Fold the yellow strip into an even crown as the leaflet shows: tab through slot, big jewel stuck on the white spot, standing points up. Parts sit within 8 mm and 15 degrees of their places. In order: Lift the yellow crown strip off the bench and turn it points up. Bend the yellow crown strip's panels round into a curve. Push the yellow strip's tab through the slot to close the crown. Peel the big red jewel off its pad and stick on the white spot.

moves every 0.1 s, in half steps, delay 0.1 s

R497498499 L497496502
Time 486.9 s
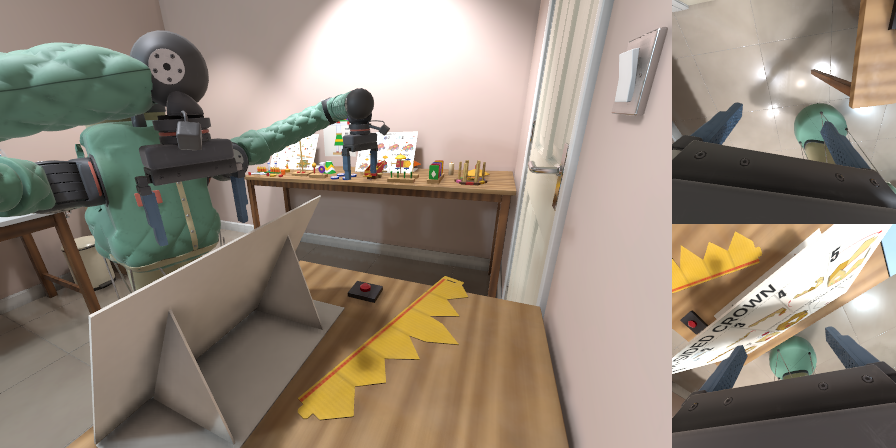C520 R449538357500600500426500433110e328501322 L518548495500600500426500433110e491496619

R497492499 L497492502
R498478501e510486501 L497478502e505476492
R497460502e510468501 L497460502e505458492
R497446502e510456501 L497446502e507446491
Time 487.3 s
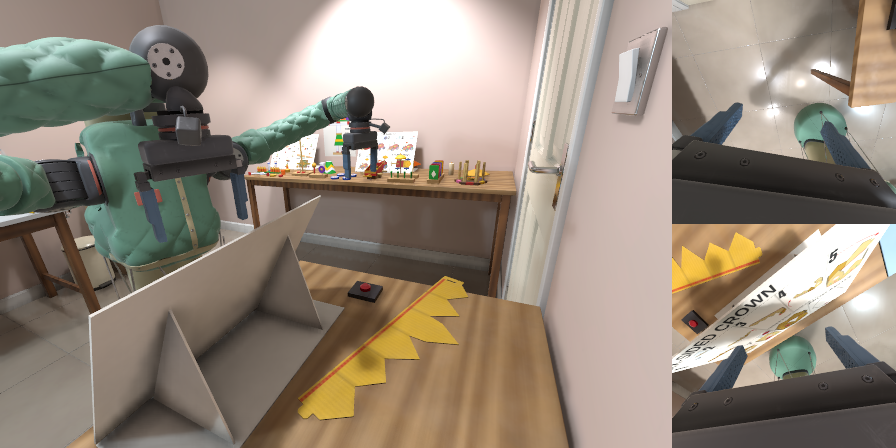C520 R449534357500600500426500433110e329497322 L518544495500600500426500433110e491492619

R496446500e510456501 L497446502e506448490
R497452499e510462501 L497452502e506450490
R497464499e509468499 L498464501e507458491
Re509482499 L498480501e508474490
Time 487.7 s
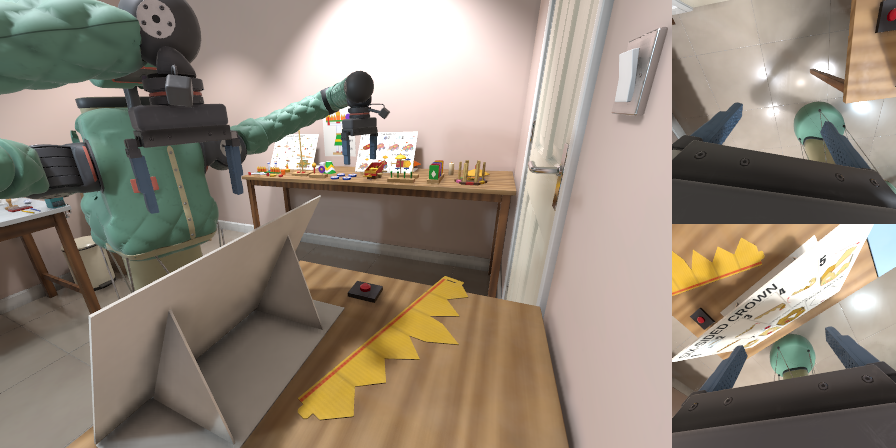C520 R449524357500600500426500433110e329488322 L518534495500600500426500433110e491483619

hold
hold
hold
hold
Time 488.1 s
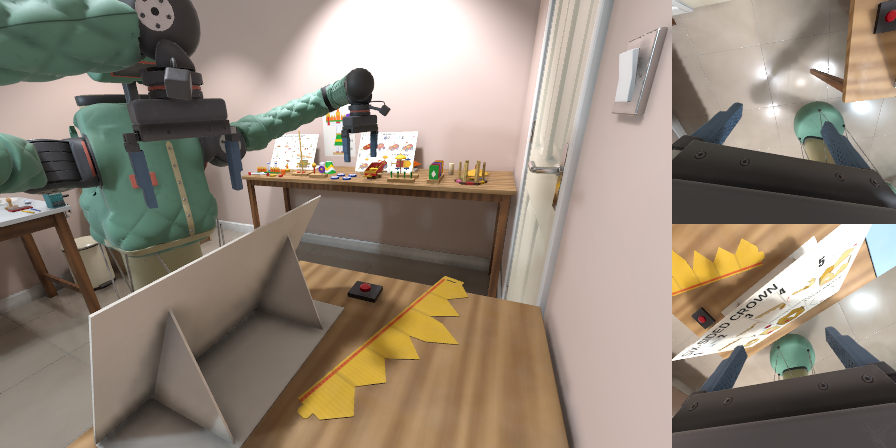C520 R449524356500600500426500433110e328487322 L518534495500600500426500433110e491482619

hold
B503499500
B508497501
B514494502
B520491502
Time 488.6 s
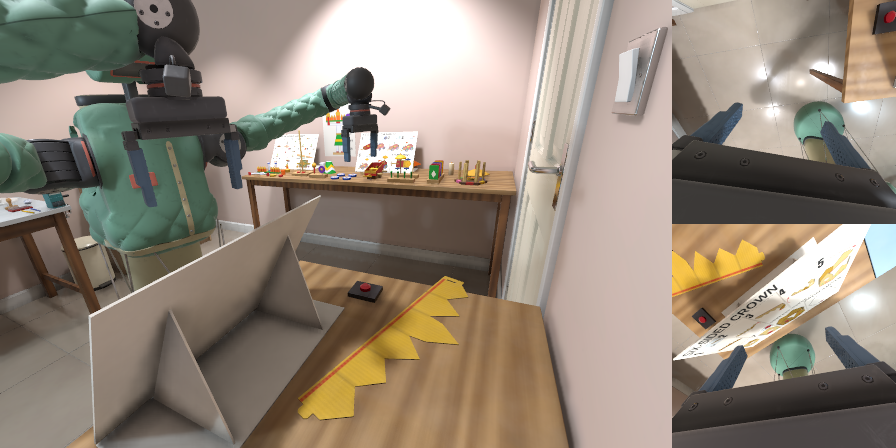C520 R449523356500600500426500433110e329487320 L518534494500600500426500433110e492482617

B526489502
B530488503
L496496500 B534486504
B537485504
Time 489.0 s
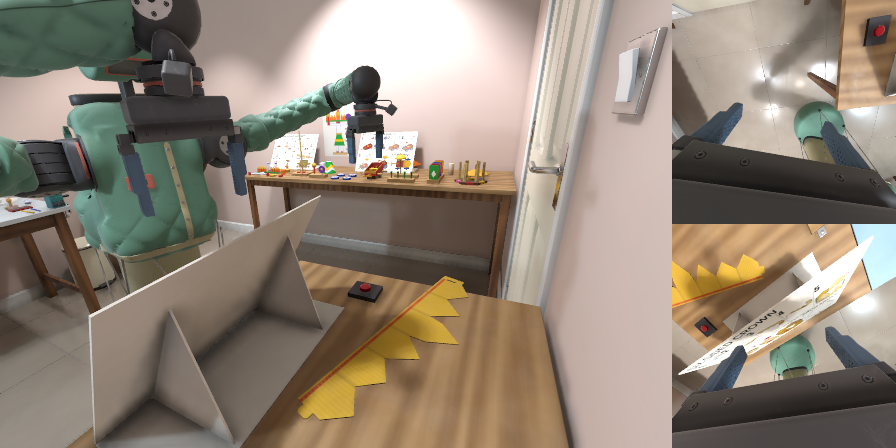C520 R455524344500600500427500432110e336488307 L523534483500600500427500432110e496482605

B539484504
B541483504
B541483504
B540484504
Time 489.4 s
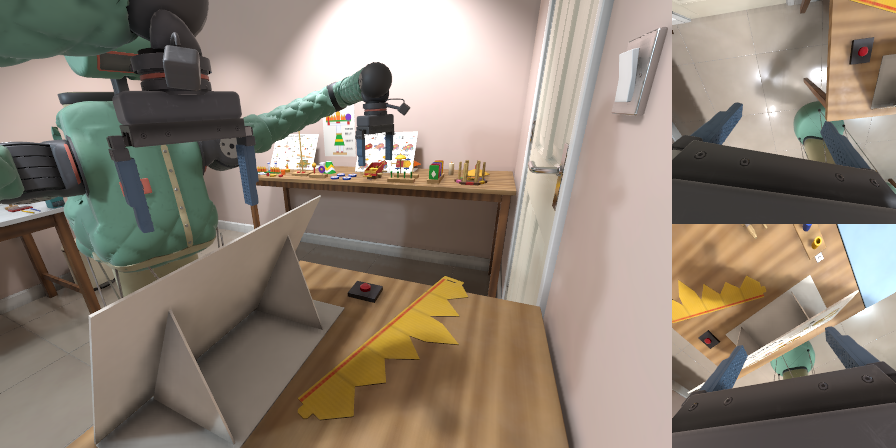C520 R463524329500600500427500431110e344487290 L529534469500600500427500431110e500482590

B538484503
B536485503
B532487503
B529488503
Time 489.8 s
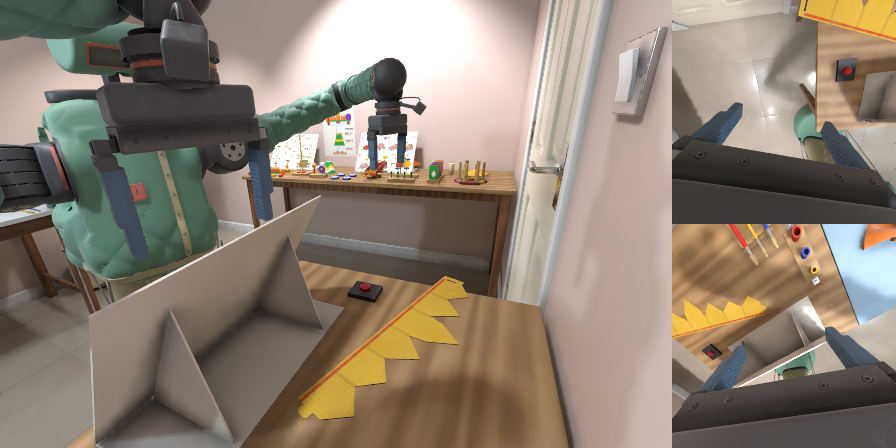C520 R470524315500600500428500431110e352487275 L535534455500600500428500431110e505482577

B524490503
B517493502
B511495501
B506497500
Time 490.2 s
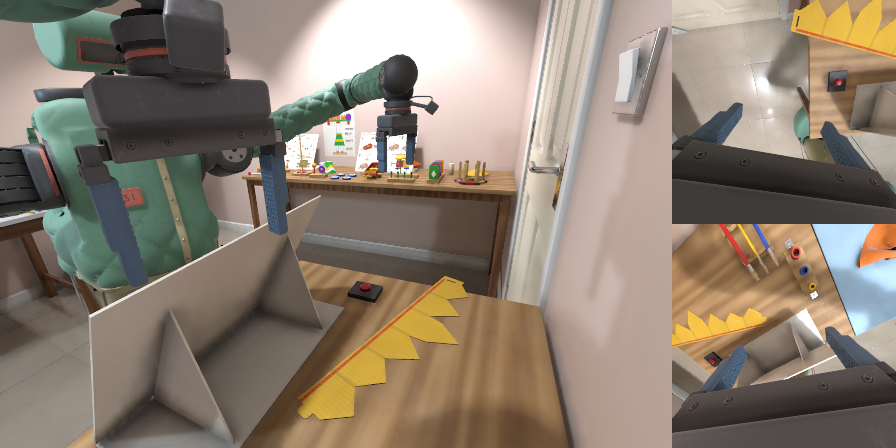C520 R475524307500600500429500430110e356487268 L539534448500600500429500430110e507482571

hold
hold
hold
hold
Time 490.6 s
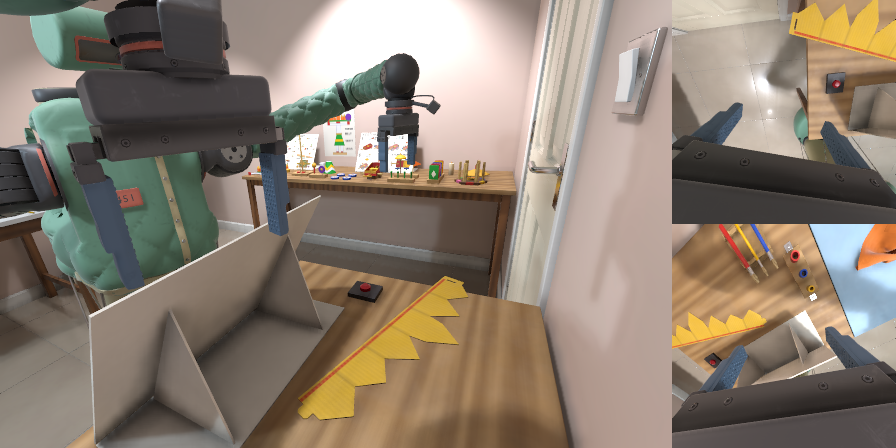C520 R475524306500600500429500430110e356487266 L539534447500600500429500430110e508482569

L497476499500506500500
L496452497500514500500
L498428492500524500500
L501420486500532500500
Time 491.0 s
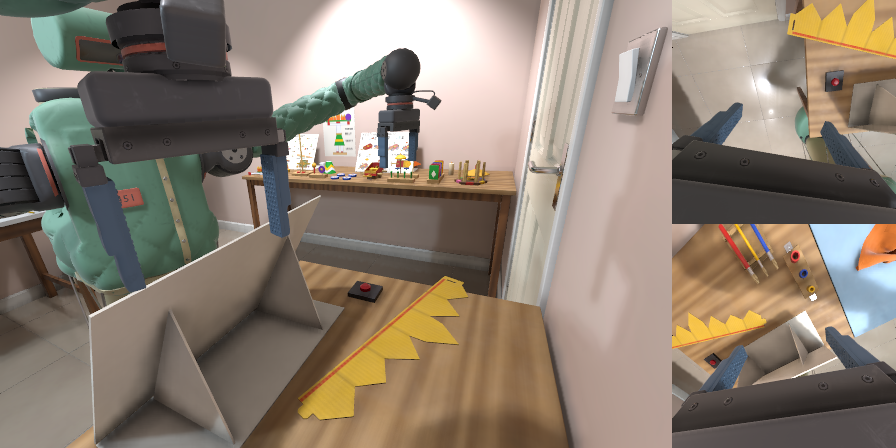C520 R475524306500600500429500430110e356487266 L539530446500600500425500433110e507480569

L503430476499536498500
L504452466500538500500
L507482458500536500500
L510502451500536500500
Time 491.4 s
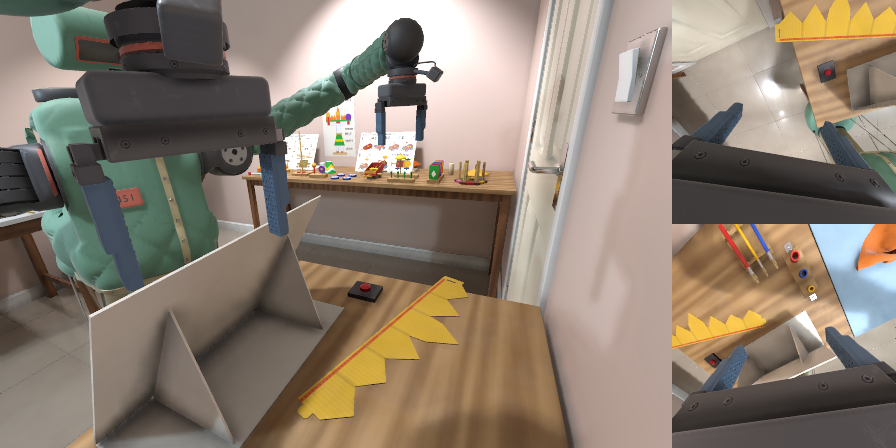C520 R475524306500600500429500430110e356487266 L540516441499600500410500457110e508468561

L510522447500538500500
L510538442499538498500
L510554440499536498500
L511566437499536498500
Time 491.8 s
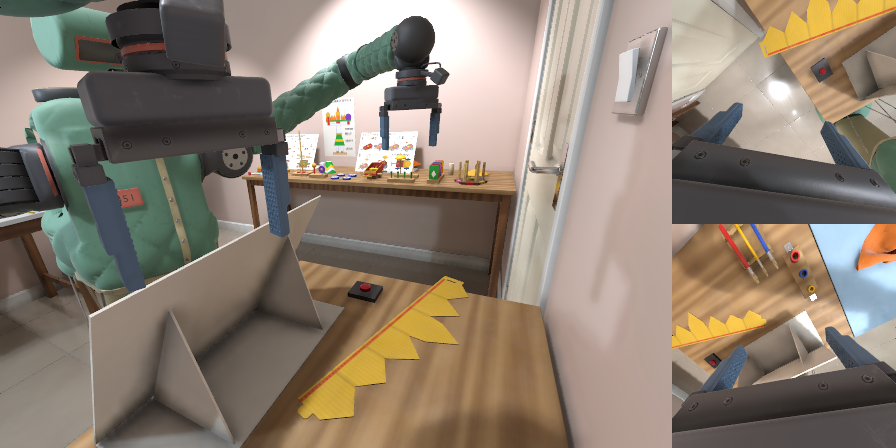C520 R475524306500600500429500430110e356487267 L543521431500600501402500479110e512463553

L513578436500536500500
L510580440498532501500
L510582442497532499500
L511586444497532499500
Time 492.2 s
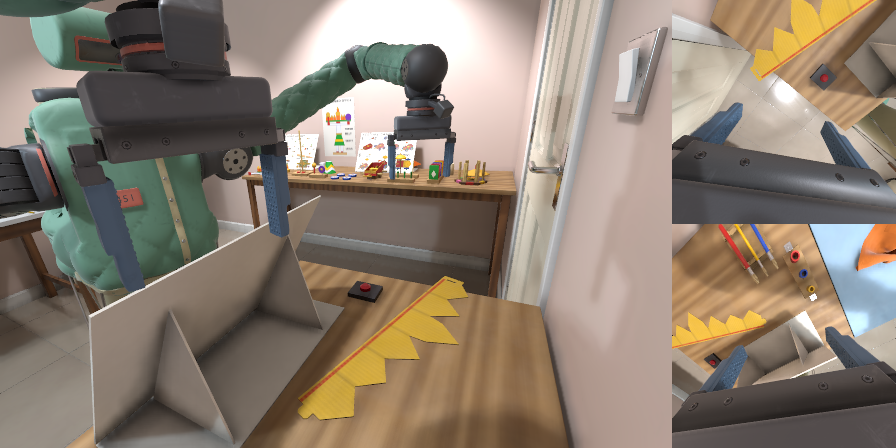C520 R475524306500600500429500430110e356487267 L546539416499600501400499506110e521460536

L510590447499532498500
L509588450499528498500
L508588452499530498500
L509590454498530501500
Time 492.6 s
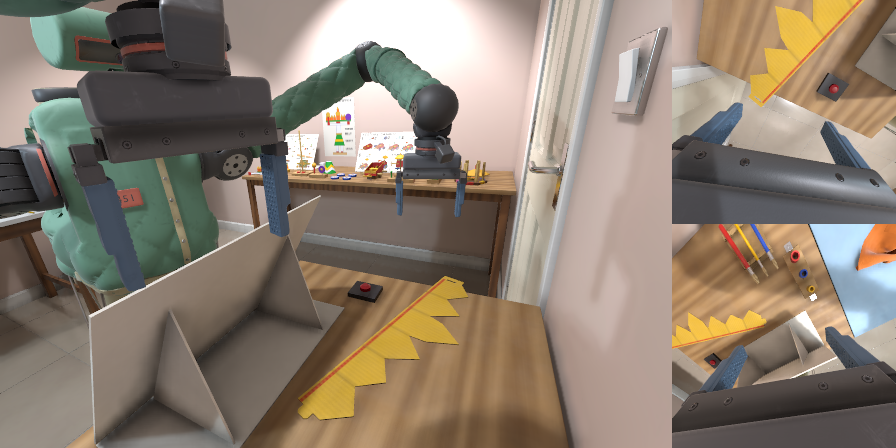C520 R475524306500600500429500430110e356487267 L548558405500600501404500529110e528461521

L508592457498532501500
L508592459499534498500
L508586464499536498500
L504584470499536498500
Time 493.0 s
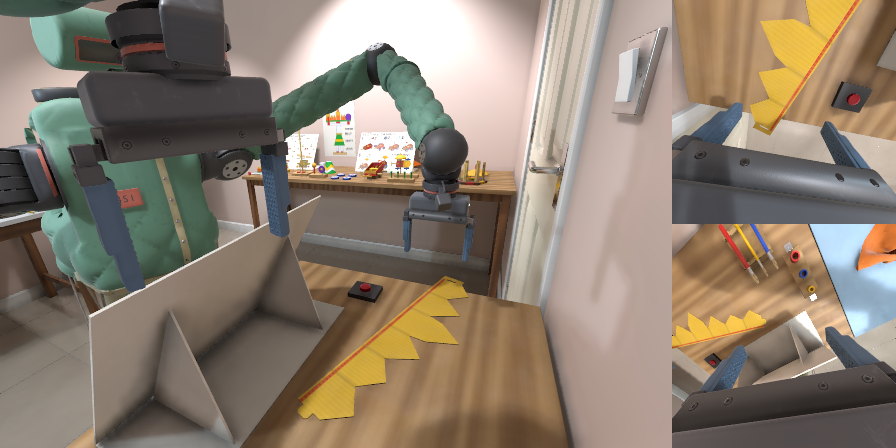C520 R475524306500600500429500430110e356487267 L551578396500600501414500551110e535466506

L503568480499532498500
L501548488499526498500
L500530496498520501500
L497514499498512501500
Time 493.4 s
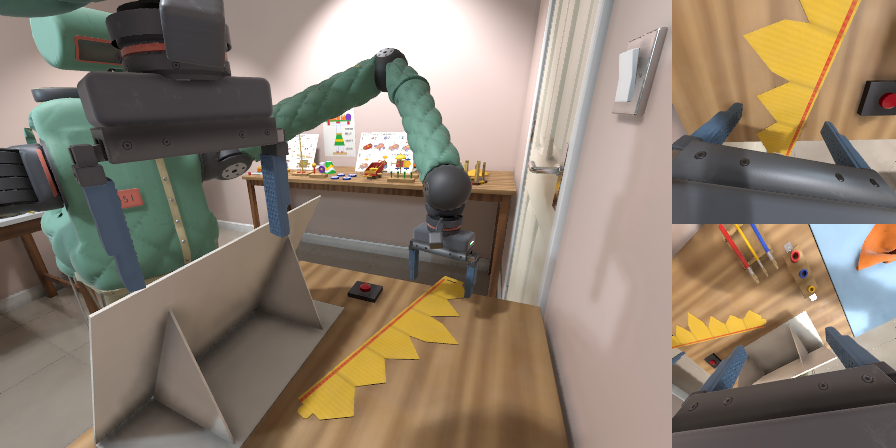C520 R475524306500600500429500430110e356487267 L552591392500600501426500567110e538470500

hold
hold
hold
L498498501
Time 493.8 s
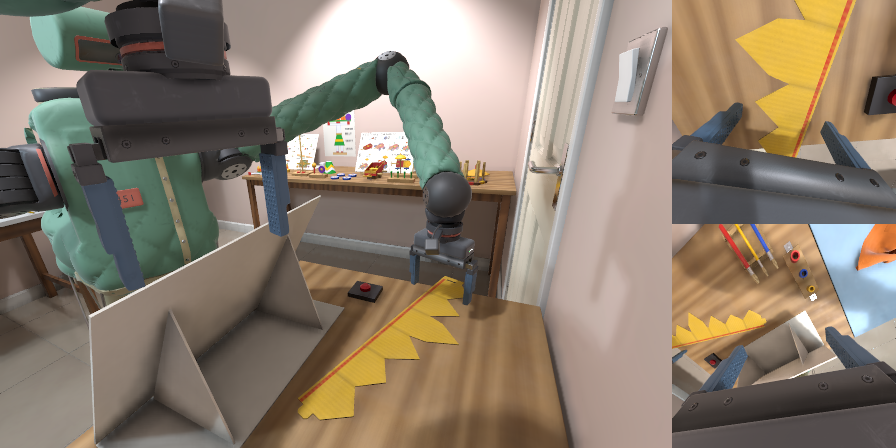C520 R475524306500600500429500430110e356487267 L552593392500600500429500571110e539472500

hold
hold
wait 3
L496494500
L496492500
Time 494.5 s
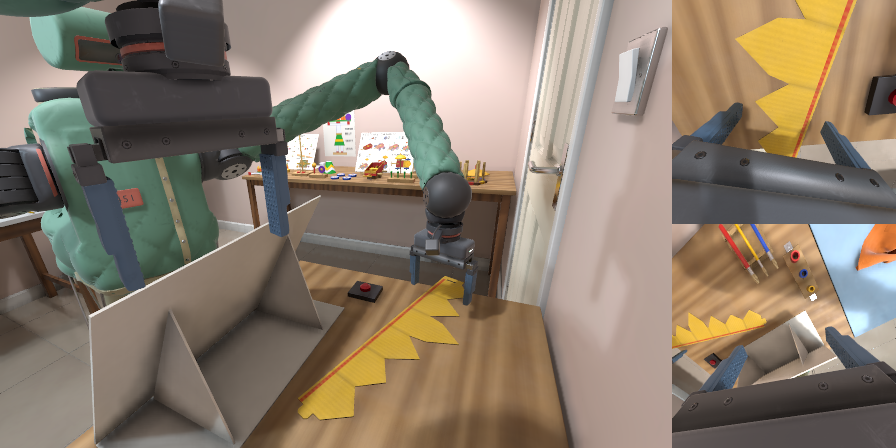C520 R475524306500600500429500430110e356487267 L552593392500600500429500571110e539472500

hold
hold
hold
L496506500
L496516500
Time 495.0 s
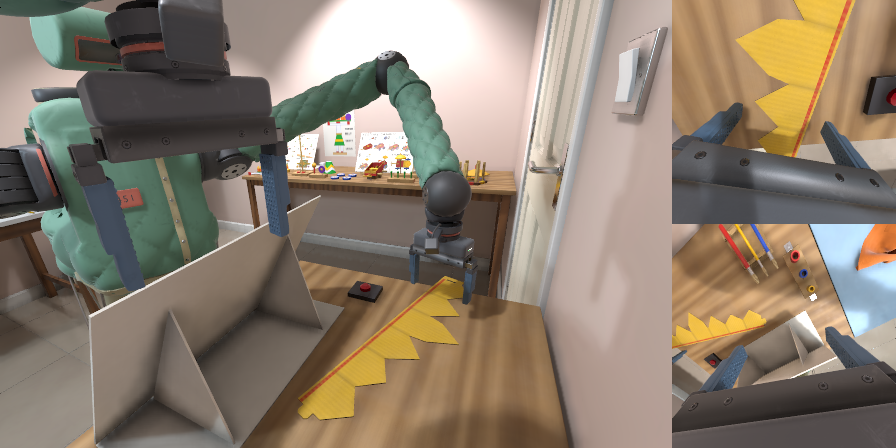C520 R475524306500600500429500430110e356487267 L552593392500600500429500571110e539472500

L498528501502500499500
L499534503
L499536503
L498530501
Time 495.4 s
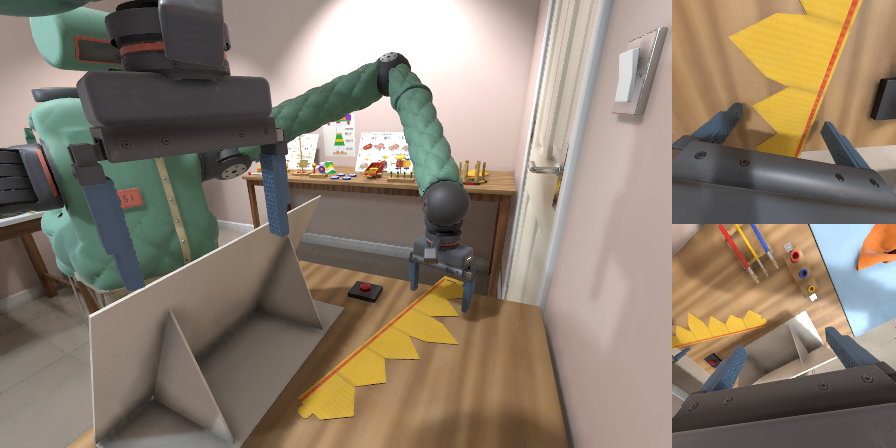C520 R475524306500600500429500430110e356487267 L551600392500600501429499571110e540474497

L497518499
L497508499
L498502501
hold
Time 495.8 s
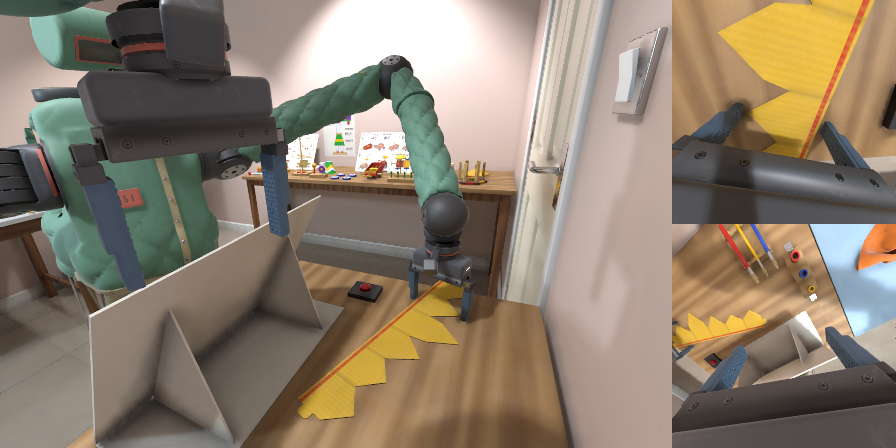C520 R475524306500600500429500430110e356487267 L551603392500600500429500571110e541475496

hold
L498502501500500500497
hold
L498502501500500500497
L498502501500500500497
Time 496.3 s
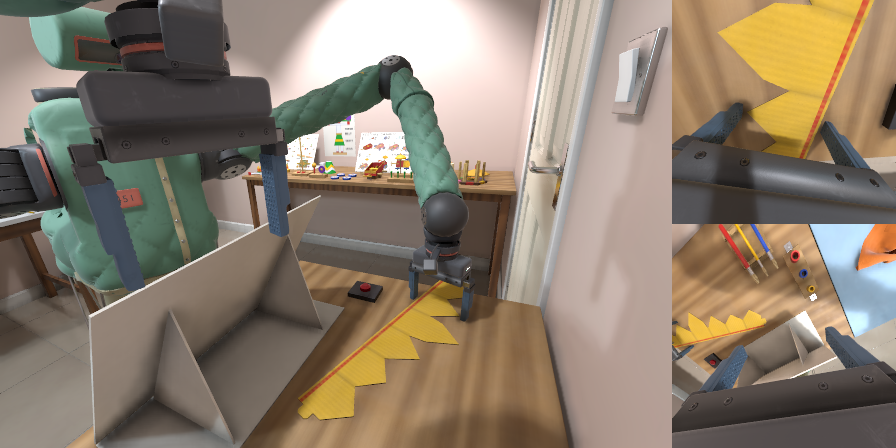C520 R475524306500600500429500430110e356487267 L551603392500600500429500571107e541475496

hold
L498502501500500500497
hold
L496502502500500500497
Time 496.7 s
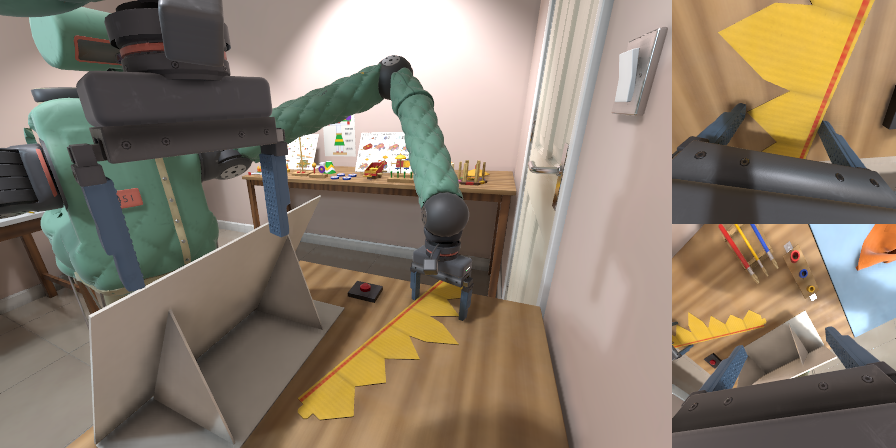C520 R475524306500600500429500430110e356487267 L552603392500600500429500571102e541475496

hold
L496502502500500500497
hold
L496502502500500500497
L498502501500500500497
L498502501500500500497
L498502501500500500497
hold
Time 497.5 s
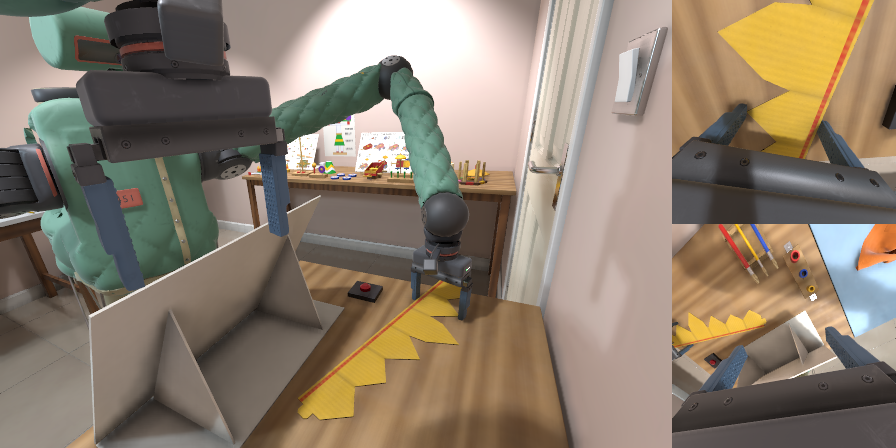C520 R475524306500600500429500430110e356487267 L552603392500600500429500571099e541475496

L496502502500500500497
R496498502500502500497 L496498502
R496498502502506504500 L498484501498500496497
R497496504502514508492 L498466501494500494500
R502496508502524512500 L498442501493502490500
R509498513503530514494 L501428502490504490500
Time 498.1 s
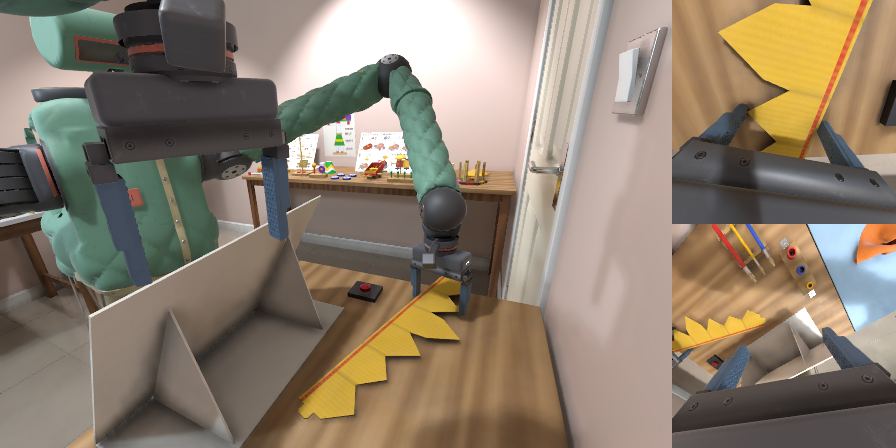C520 R475524306496600501424498435102e357487267 L552599392503600498429503571099e540474498

R518502520504534516500 L504424503489504488500
R527504524505534518495 L505432502488504491500
R535506531505534518500 L507436501487506489500e491498537
R541506534505534518494 L510442501487508489500e492504536
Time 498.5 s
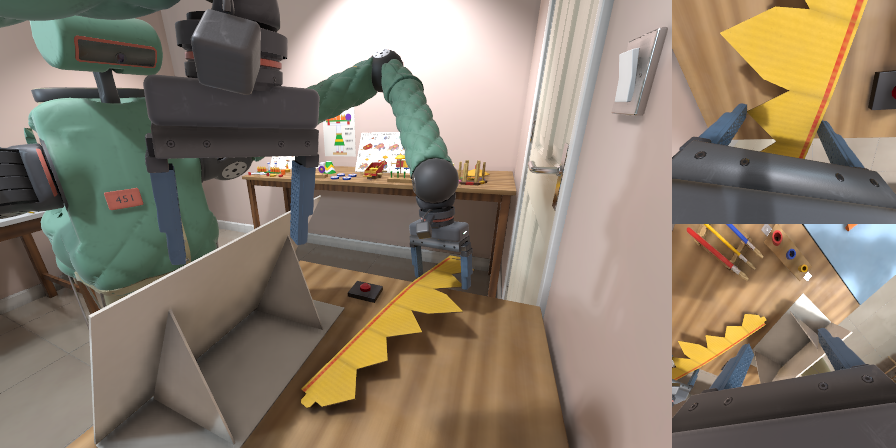C520 R481525311483598508410488457091e370485271 L553584392511599488433516572099e535469511

R547508540504534516500e579498532 L511446503489508488500e493504533
R551508543504534516495e580484538 L512450505489508488500
R554510546504534516500e582486542 L512456505487510489500
R558510548504534516494 L514458504486510492500
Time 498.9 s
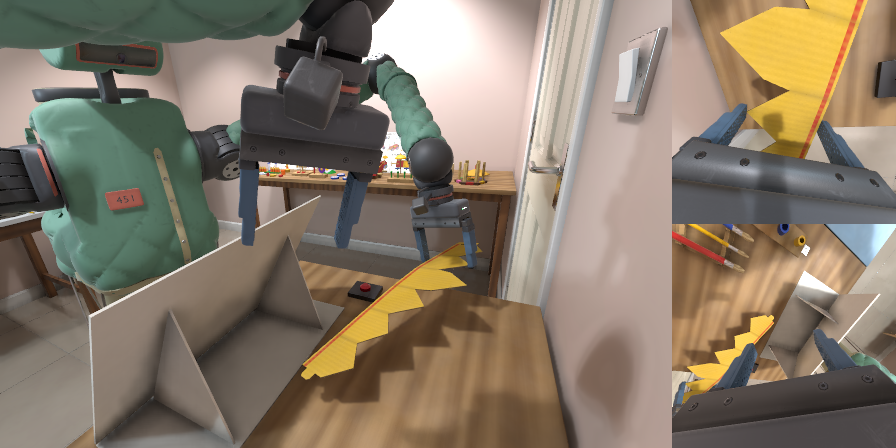C520 R492527320474595516405477480080e384481278 L556574393518596479440528575099e533470521

R561516553504534516500 L515462506486510492500
R564516554505536518495 L514466504487512489500
R564516554504534516500 L515470506487512489500
R563516557504534516494e585522552 L512470505485510490500
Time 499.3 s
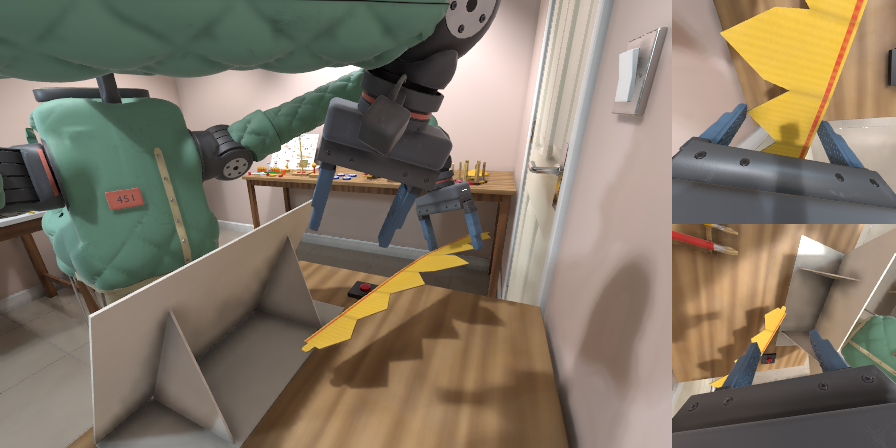C520 R504530330468591525406467501069e396483284 L559568394522593469447538576099e531473528

R559518559506534515500e581522552 L513474507486510492500
R559520559506534515495 L513476507486510492500
R559522559504534516500 L515480506486510492500
R557524558505534518494 L513482507485510490500
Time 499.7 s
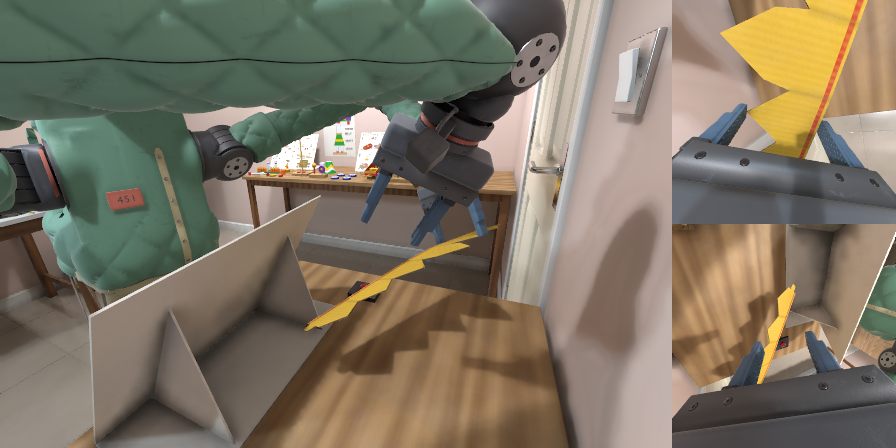C520 R519535344464586538415454524058e414487296 L563563395525587457456549575099e529481539

R549522557504534516500 L511482508484510491500
R544524556504536516495 L508484507485510492500
R539522554504536516500e550532541 L507486505485508492500
R532526551506534515494e547534536 L506486506485506492500
